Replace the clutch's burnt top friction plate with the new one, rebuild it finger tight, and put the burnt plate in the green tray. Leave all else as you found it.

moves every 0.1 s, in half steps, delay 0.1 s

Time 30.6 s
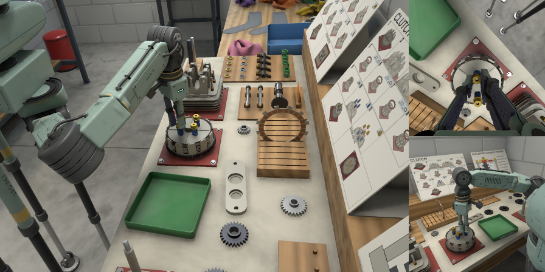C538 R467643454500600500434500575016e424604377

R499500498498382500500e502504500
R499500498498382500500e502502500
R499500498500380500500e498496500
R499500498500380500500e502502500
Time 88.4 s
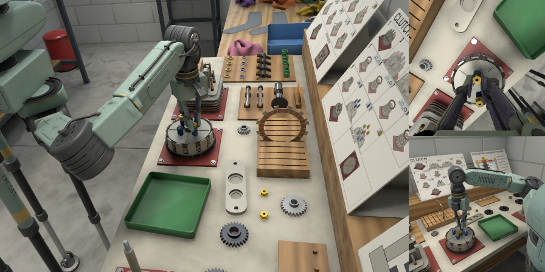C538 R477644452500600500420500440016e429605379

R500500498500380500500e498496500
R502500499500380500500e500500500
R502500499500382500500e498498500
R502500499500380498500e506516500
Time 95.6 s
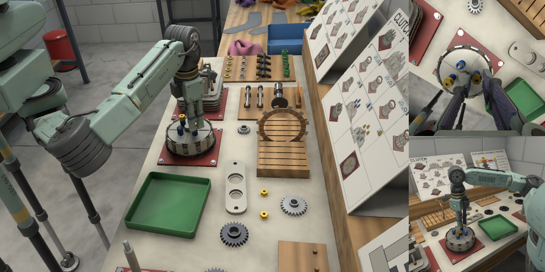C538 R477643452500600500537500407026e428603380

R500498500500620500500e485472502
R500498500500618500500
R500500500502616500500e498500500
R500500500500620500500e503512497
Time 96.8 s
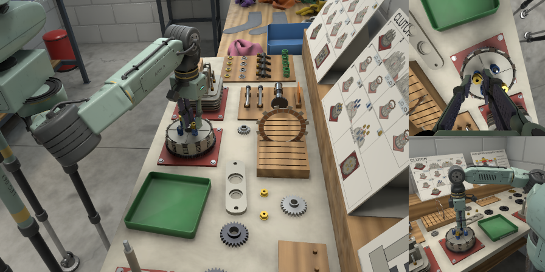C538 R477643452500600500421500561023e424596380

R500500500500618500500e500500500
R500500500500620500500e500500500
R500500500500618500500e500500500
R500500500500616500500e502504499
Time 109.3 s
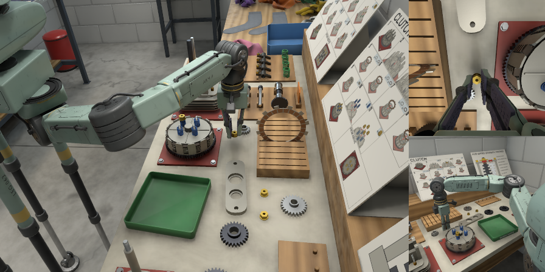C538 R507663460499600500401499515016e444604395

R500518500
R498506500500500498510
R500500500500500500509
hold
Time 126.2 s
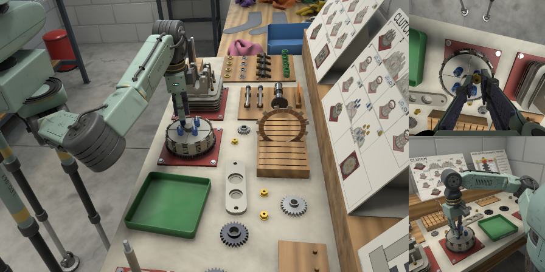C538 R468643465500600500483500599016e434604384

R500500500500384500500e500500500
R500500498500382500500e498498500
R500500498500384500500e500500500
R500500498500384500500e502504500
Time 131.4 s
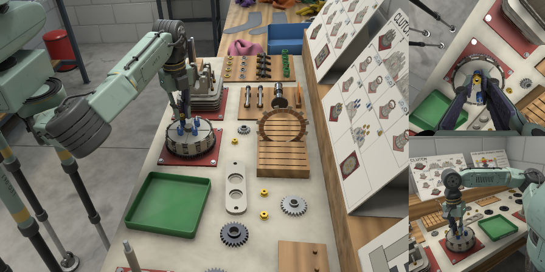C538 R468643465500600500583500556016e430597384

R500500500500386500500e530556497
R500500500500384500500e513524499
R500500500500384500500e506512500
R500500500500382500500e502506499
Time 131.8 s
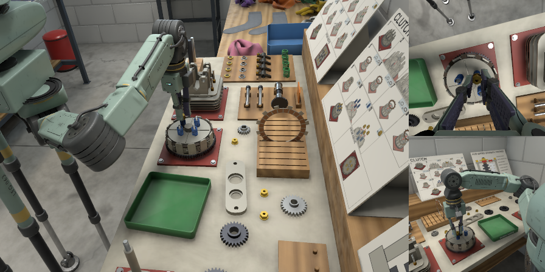C538 R468643465500600500515500599016e434604384

R500500500500384500500e496494499
R500500500500386500500e500500500
R500500498500382500500e498500500
R500500500500382500500e502504500
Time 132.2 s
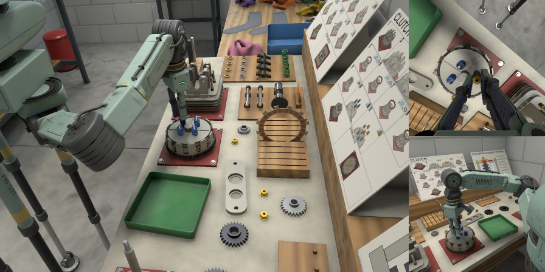C538 R468643465500600500444500583016e434604384

R500500500500382500500e502504500
R500500500500380500500e498496500
R500500500500382500500e500500500
R500500500500384500500e500500500
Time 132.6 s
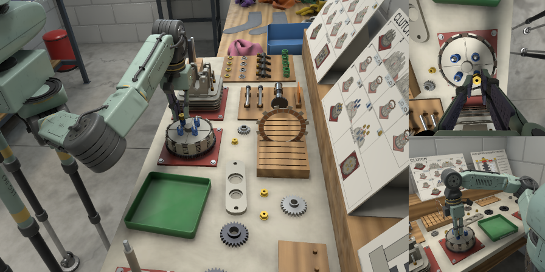C538 R468643465500600500400500510016e434604384

R500500500500382500500e496490501
R500500500500384500500e502502500
R500500500500384500500e502502500
R500500500500384500500e502504500
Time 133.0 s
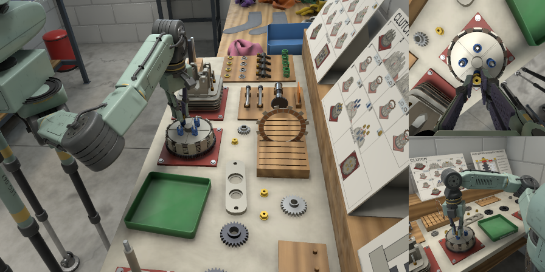C538 R468643465500600500428500430016e434604384

R500500500500382500500e502504500
R500500500500382500500e496494499
R500500500500380500500e500500500
R500500500500382500500e502502500
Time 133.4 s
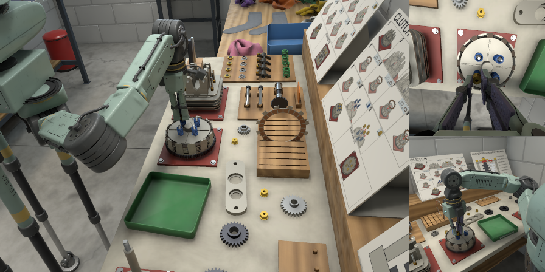C538 R468643465500600500506500400016e434604384

R500500500500384500500e510520500
R500500500500392500500e518534502
R500500500500430500500
hold
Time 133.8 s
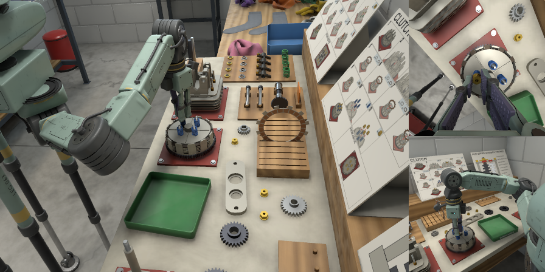C538 R468643465500600500583500444016e437609384

R500500500500496500500
hold
hold
R500500500500548500510e488478497
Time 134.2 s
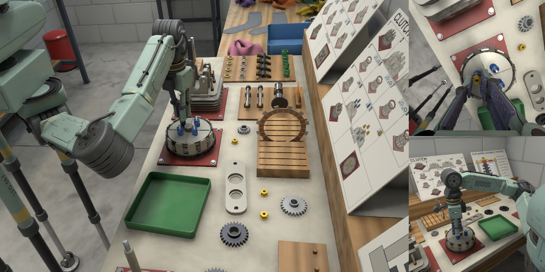C538 R468643465500600500586500448016e437609384

R500500500500598500507e474452496
R500500500500618500500
R500500500500618500500e467444498
R502500500500616500500e477456502
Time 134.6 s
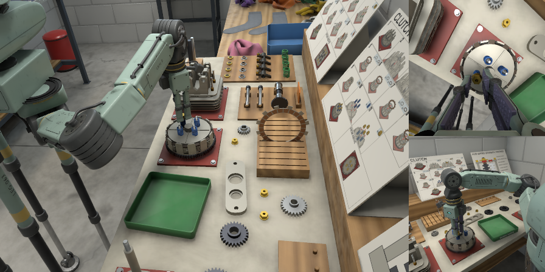C538 R468643465500600500525500403023e431599384

R500498498500618500500e484474500
R500500500500616500500e494494499
R500500500500618500500e498498500
R500500500500616500500e498498500
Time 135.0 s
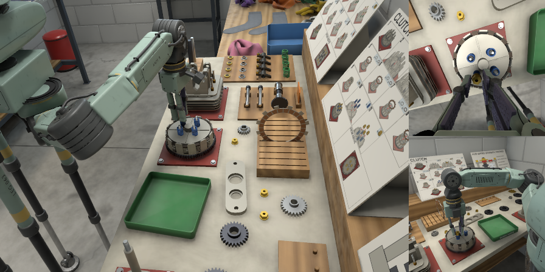C538 R468643465500600500451500413023e429596384

R500500500500618500500e500504498
R500500500500618500500e502506499
R500500500500618500500e500500500
R500500500500616500500e502502500
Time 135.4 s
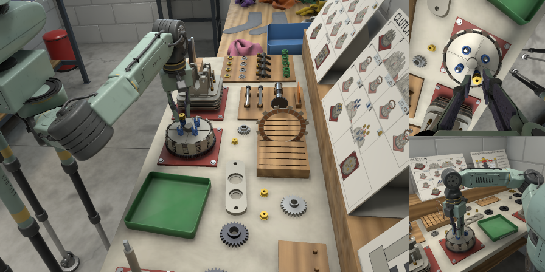C538 R468643465500600500402500482023e429596384

R500500500500618500500e498496500
R500500500500616500500e496492501
R500500500500620500500e500502500
R500500500500618500500e504506501
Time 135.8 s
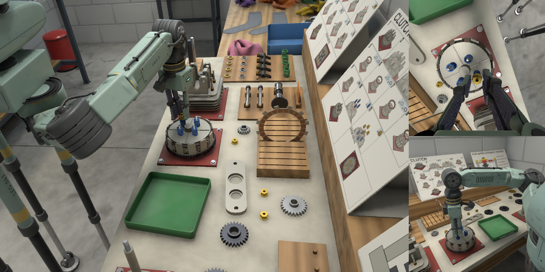C538 R468643465500600500423500563023e429595384

R500500500500620500500e500500500
R500500500500618500500e502502500
R500500500500616500500e504506499
R500500500500620500500e498494501
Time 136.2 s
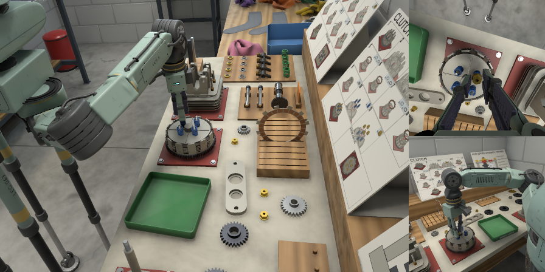C538 R468643465500600500509500600023e429596384

R500500500500620500500e498496501
R500500500500618500500e500500500
R500500500500610500477e500500500
R500500500500568500500
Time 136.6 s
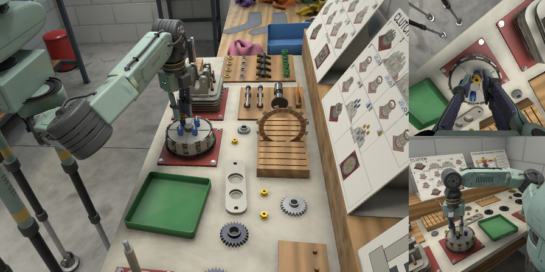C538 R468643465500600500576500565023e429595384

R500500500500526500500
hold
hold
hold
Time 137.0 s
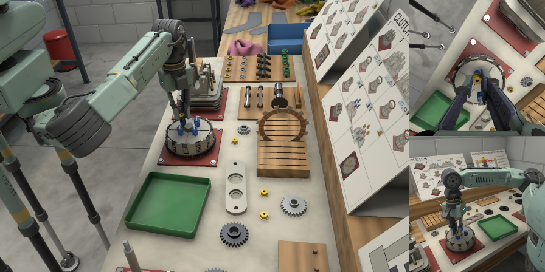C538 R468643465500600500588500548016e429595384

R502500499500490500500
R502500499500452500500
R502498499500410500500
R502498499500388500500e530554497
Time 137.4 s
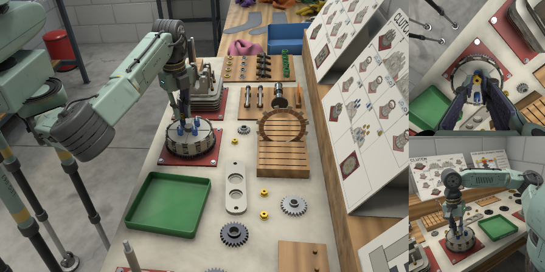C538 R468643465500600500574500567016e430597384

R502500499500382500500e515526499
R502500500500384500500e506512500
R502500500500382500500e500504498
R502500500500382500500e496494499
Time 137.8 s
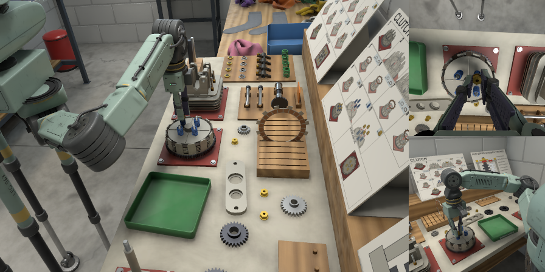C538 R468643465500600500489500599016e434604384

R502500500500382500500e500502498
R502500500500382500500e500502498
R502500500500386500500e502504500
R502500500500384500500e500500500
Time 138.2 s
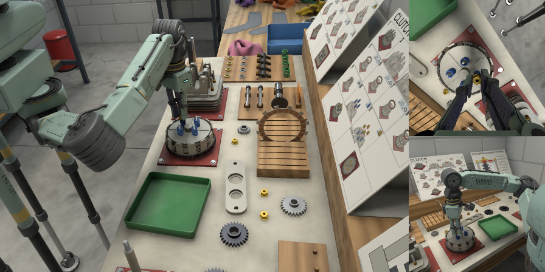C538 R468643465500600500424500565016e434604384

R500500500500384500500e496494499
R500500500500384500500e500500500
R500500500500384500500e500500500
R500500500500386500500e500500500
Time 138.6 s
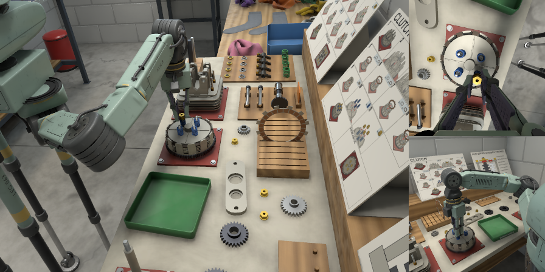C538 R468643465500600500401500485016e434604384

R500500500500384500500e502502500
R500500500500386500500e498494501
R500500500500382500500e498498500
R500500500500382500500e502504500
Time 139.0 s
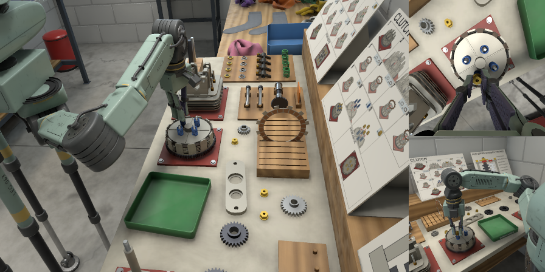C538 R468643465500600500455500411016e434604384

R500500500500384500500e502502500
R500500500500386500500e500500500
R500498498500394500500e496492501
R500494500500432500500
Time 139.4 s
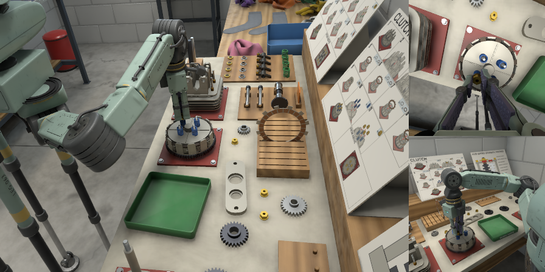C538 R468643465500600500527500404016e434604384

R500490500e498490501
R500492500
hold
R500500500500500500500
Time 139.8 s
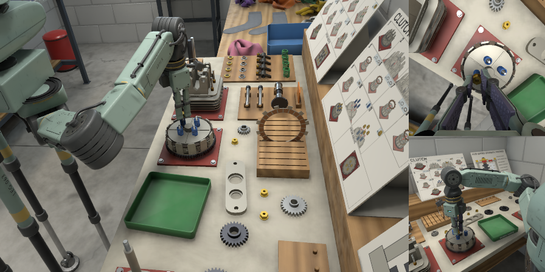C538 R468641465500600500546500411016e433602384

hold
R500496500
R500484500
R505472497500508500500
R523474489500540500500e488470505
R544488480500576500500e482462506
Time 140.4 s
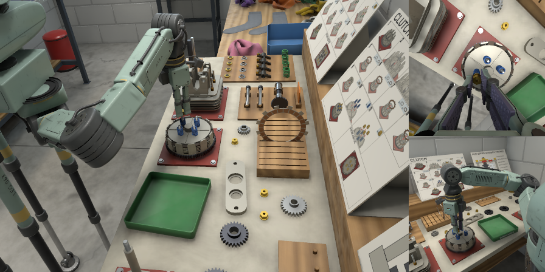C538 R469637464500600500541500409016e432599385

R556506473500596500500e482464506
R561518470500604500500e489478503
R561524470500608498500e504504501
R561530470499610498500
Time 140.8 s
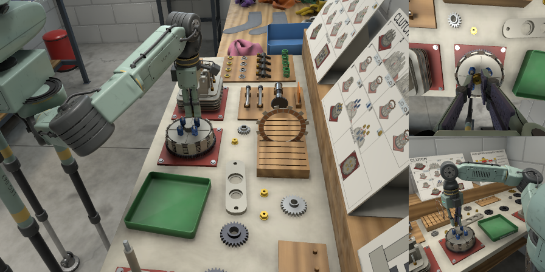C538 R481639458499600500470500404016e431595386

R561532470498606500500e516520502
R563530470500608500500
R563528472500608498500
R559524471499604498500e517514508
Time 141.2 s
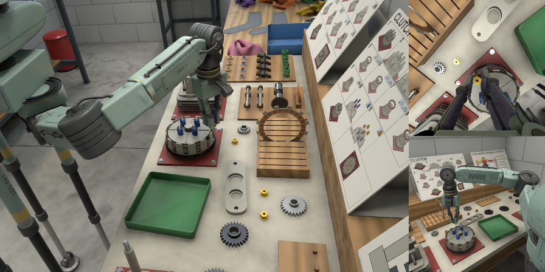C538 R495646452499600501411499455016e434598387

R549536477498588500500e519526505
R537556482500568500500e516528502
R521572491500536498500e508528494
R505574495500512498500e504530491
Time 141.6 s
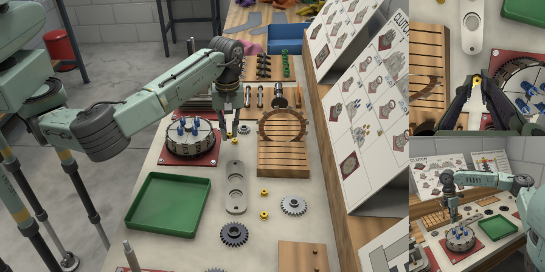C538 R504656447499600500401499512016e437603387

R500558500
R500540500500500500500
R500520500
R498506501500500500510
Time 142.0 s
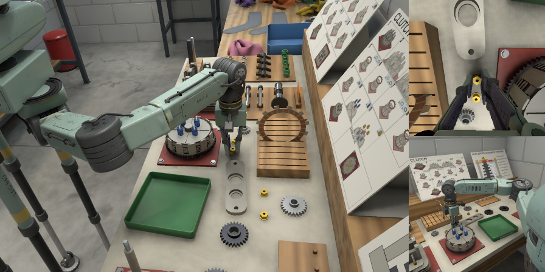C538 R505666447500600500401500514016e438607386

R500500500500500500509
R500500500
hold
hold
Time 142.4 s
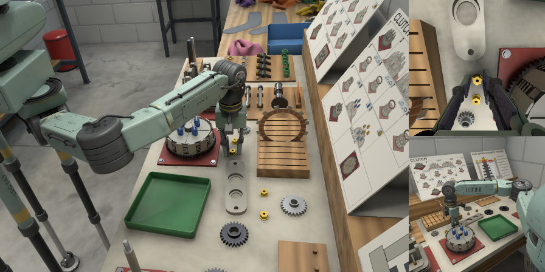C538 R505667447500600500401500514025e438608386

hold
R500484500
R500468500
R500448500e496472507
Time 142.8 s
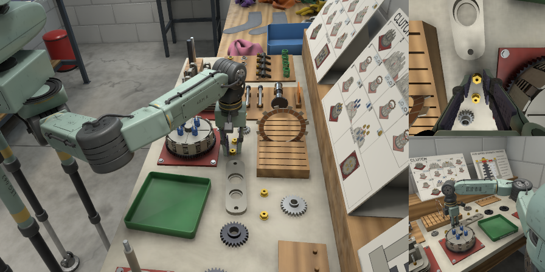C538 R504665447500600500401500514025e438608386

R496436501e492466506
R476430504e484464500
R451430508e471462493
R431438512e462464486
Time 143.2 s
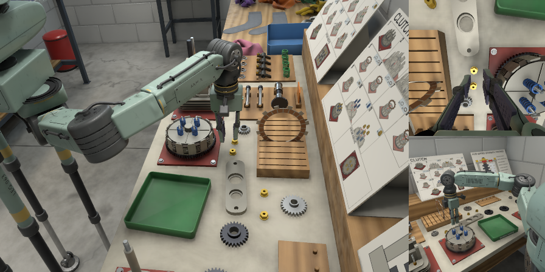C538 R499649448500600500401500514025e434599386

R419444513e455466481
R410454515e458476479
R405464518e469504474
R403474517e473512475
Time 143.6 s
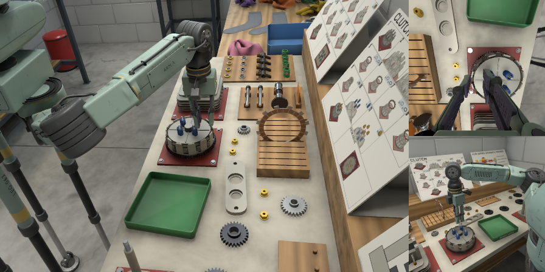C538 R483640451501600500401501514025e427594383

R410486515e470502478
R435516511e478506482
R469544507e493518486
R491550502e502522490
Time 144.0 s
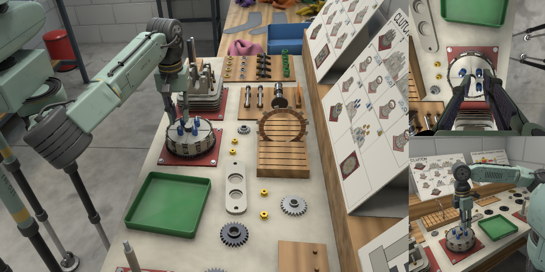C538 R467640454501600500401501514025e421595378

R498536500e503516495
R498518500
hold
hold
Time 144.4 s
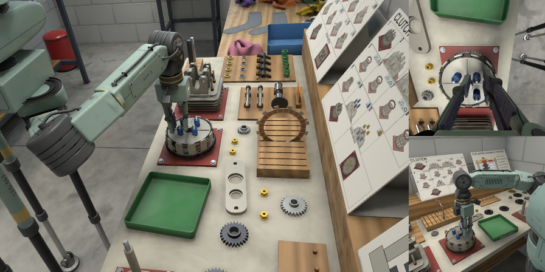C538 R466646454500600500401500514025e421599377

hold
R500500500500500500475
hold
hold
hold
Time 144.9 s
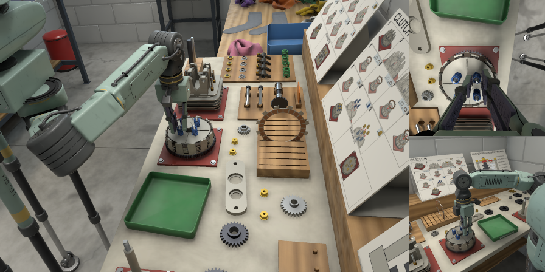C538 R466646454500600500401500514017e421599377

hold
hold
hold
hold
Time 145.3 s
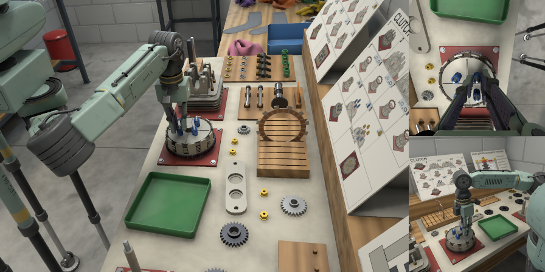C538 R466646454500600500401500514016e421599377

R500490500
R500474500
R502454500
R503434497e495472511
